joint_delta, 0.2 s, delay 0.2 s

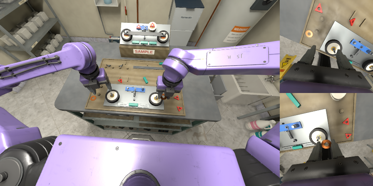R joints 133 38 61 130 92 84 54, 348 -96 112, 0 -1 -100, 0 -100 1, 33. L joints 108 69 84 135 -41 -113 -60, 359 211 115, 0 -1 -100, 30 -96 1, 68. Torso joints 727. Base. Head 4 61. Camera 116 5 545, 48 3 -88, 7 -100 0

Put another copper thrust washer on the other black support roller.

R478441527450515494513497 L543621406514447507899480 B500500500
